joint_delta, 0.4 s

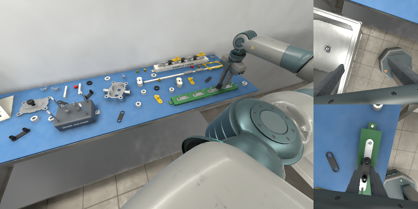R joints 99 115 -100 104 -94 90 -76, 249 -738 43, 0 0 -100, -91 42 0, 22. L joints -10 119 23 109 121 -90 28, 451 474 307, 0 0 -100, 0 -100 0, 128. Torso joints 700. Base. Head -44 49. Camera 108 -55 542, 46 -45 -76, -70 -72 0

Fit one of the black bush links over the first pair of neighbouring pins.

R499500487499497487500478 L501502501497503497499500 T497 B500500500 E501500
